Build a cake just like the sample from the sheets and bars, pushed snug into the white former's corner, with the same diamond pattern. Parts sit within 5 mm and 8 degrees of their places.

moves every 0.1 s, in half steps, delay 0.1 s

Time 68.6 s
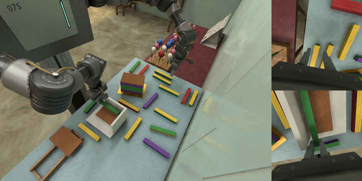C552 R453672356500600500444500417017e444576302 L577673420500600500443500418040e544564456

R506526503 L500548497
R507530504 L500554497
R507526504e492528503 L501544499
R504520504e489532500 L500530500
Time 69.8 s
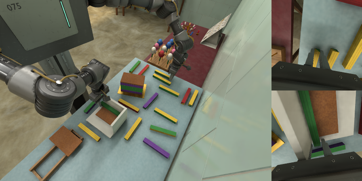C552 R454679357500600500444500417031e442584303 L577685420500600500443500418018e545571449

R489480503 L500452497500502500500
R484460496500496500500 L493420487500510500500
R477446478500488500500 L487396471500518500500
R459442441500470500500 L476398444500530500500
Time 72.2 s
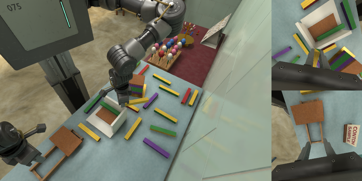C552 R407651276500600500587500450042e367550243 L484649337500600500483500598018e531554370

L370490516500560500500e413482408
L372492532500556500500e401468410
L381498543500552500500
L392526551501548501500
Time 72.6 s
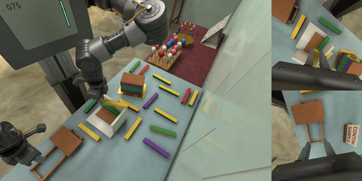C552 R407651276500600500587500450042e367549243 L460647341500600499521501598018e513551351

L413556552501542501500
L458584543500534500500
L494598533500526500500e490604510
L515584522500514500500e515588525
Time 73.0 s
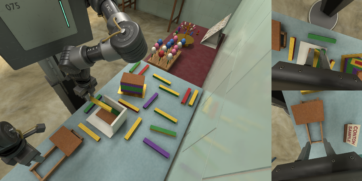C552 R407651276500600500587500450042e367549243 L442658351500600500551500586018e496563342

L517560514
L511528505
L501508501
L497500500500500500500
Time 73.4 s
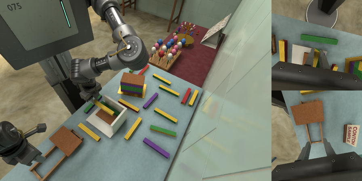C552 R407651276500600500587500450042e367550243 L445671354500600500556500583018e499576346

hold
hold
hold
hold
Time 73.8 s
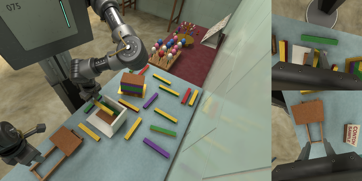C552 R407651276500600500587500450042e367550243 L445671354500600500556500583018e499576346

hold
R500498500 L500498500
hold
hold
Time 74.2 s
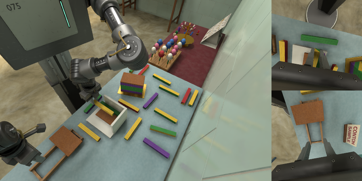C552 R407651276500600500587500450042e367549243 L445671354500600500556500583018e499576346

hold
L503514503
R500500500 L507528504
L509532506
L507526504
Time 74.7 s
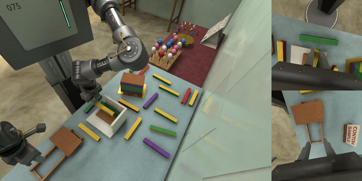C552 R407651276500600500587500450042e367549243 L445674355500600500556500583018e500579347

L506520503
L507512498
L513504493
L520500488
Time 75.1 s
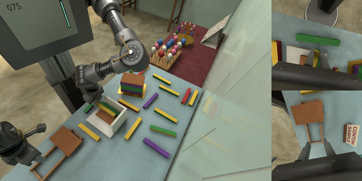C552 R407651276500600500587500450042e367549243 L447679355500600500556500583018e501582350

L525500485
L525500485
L518500490
hold
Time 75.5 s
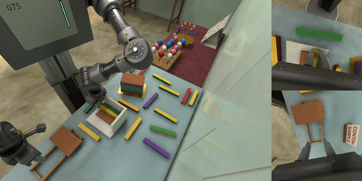C552 R407651276500600500587500450042e367549243 L451679353500600500556500583018e506580352

L500500500
L497500503500500500513
hold
L499500501
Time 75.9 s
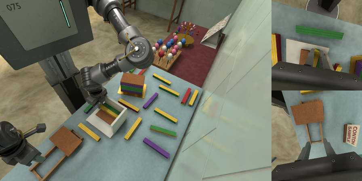C552 R407651276500600500587500450042e367549243 L452679352500600500556500583018e506580352

hold
L499498501
L494492503
L492480506
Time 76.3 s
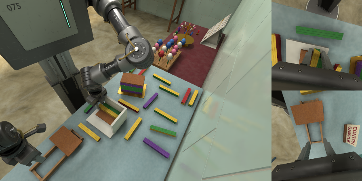C552 R407651276500600500587500450042e367549243 L452679352500600500556500583031e506580352

L490460507
L490438507
L494406509
L506384511
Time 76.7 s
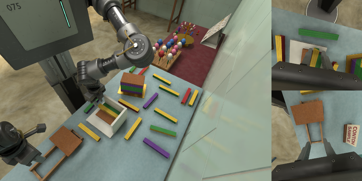C552 R407651276500600500587500450042e367549243 L450671353500600500556500583031e505575349

L533386515e526382502
L564400517501498499500
L598436517500490497500
L622472515497478497507
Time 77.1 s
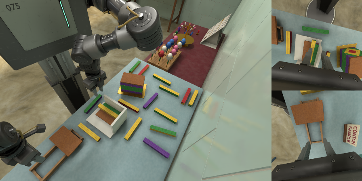C552 R407651276500600500587500450042e367549243 L456647356500600500556500583031e510552350

L633502515497468497500
L633516512496462496500
L630522509496458496500
L629520508494454494500
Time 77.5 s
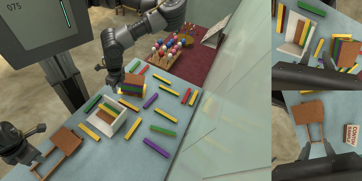C552 R407651276500600500587500450042e367549243 L483646358503600498537501593038e533548373

L632520510493452493500e552506614
L632522510491450494500e540506605
L630522509491446494500
L632522510489444495500
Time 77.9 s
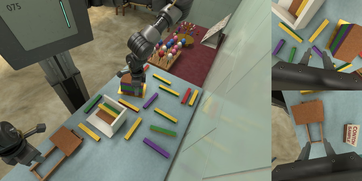C552 R407651276500600500587500450042e367549243 L511650360507600495503505600038e545550397

L629522510489446495500
L630520509487446496500
L629520508487448496500
L629520508487450496500
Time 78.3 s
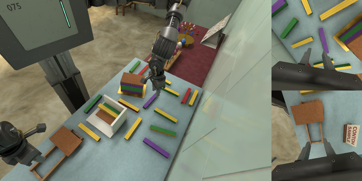C552 R407651276500600500587500450042e367549243 L539655362513599491464513592038e549553415

L629522508486454497500e501516528
L630522506486456497500
L630524506487460499500
L626526505490464499500
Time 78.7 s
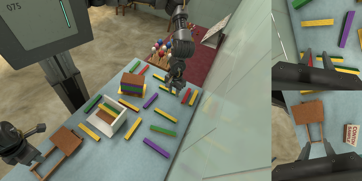C552 R407651276500600500587500450042e367549243 L567660363518598488435521573038e549557422

L616536501490472499500
L602542498493480499500
L569544495496490499500
L535540489
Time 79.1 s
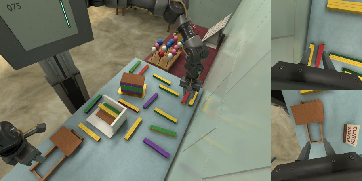C552 R407651276500600500587500450042e367549243 L592667365520597486421525555038e548565416

L511526491
hold
hold
hold
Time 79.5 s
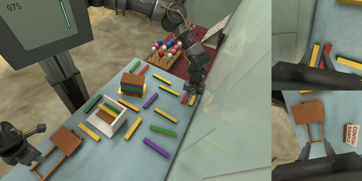C552 R407651276500600500587500450042e367549243 L597673364521597486420526554038e547570411

hold
hold
hold
L497500497
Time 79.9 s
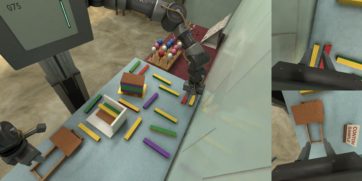C552 R407651276500600500587500450042e367549243 L597673364521597485420526554038e547570411

hold
hold
L500500500
hold
L504512499
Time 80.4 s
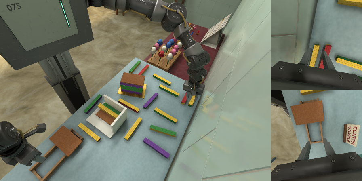C552 R407651276500600500587500450042e367549243 L596673363521597485420526554038e546570411

L508536497
L511550494
L510550493
L508536494
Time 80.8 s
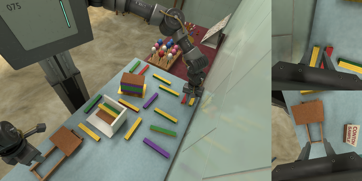C552 R407651276500600500587500450042e367549243 L598679363521597486420526554038e544576406

L504524496
L501510499500500497478
L500504500
L501500501500500500500
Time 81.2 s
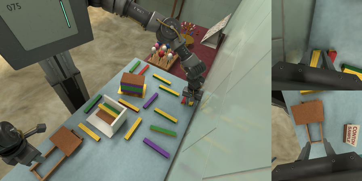C552 R407651276500600500587500450042e367549243 L599685361521597486420526554038e541582401

hold
hold
hold
L499492501
